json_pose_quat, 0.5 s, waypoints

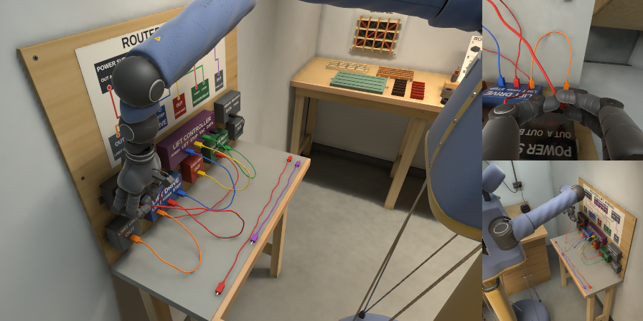R 797 272 217, 22 -1 -97, 3 100 0, 0, tips 0 -16 163, 15 0 159, -15 13 160. Base. Camera 332 683 768, 33 -74 -58, -91 -41 0
{"arm": {"position": [0.797, 0.272, 0.217], "rotation": [0.112, 0.016, 0.994, -0.003], "gripper": 0.000, "thumb": [0.000, -0.016, 0.163], "index": [0.015, 0.000, 0.159], "middle": [-0.015, 0.013, 0.160]}, "base": [0.000, 0.000, 0.000]}

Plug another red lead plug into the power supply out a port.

{"arm": {"position": [0.800, 0.272, 0.217], "rotation": [0.116, 0.016, 0.993, -0.002], "thumb": [0.000, 0.003, 0.150], "index": [0.015, -0.007, 0.154], "middle": [-0.015, -0.002, 0.155]}}
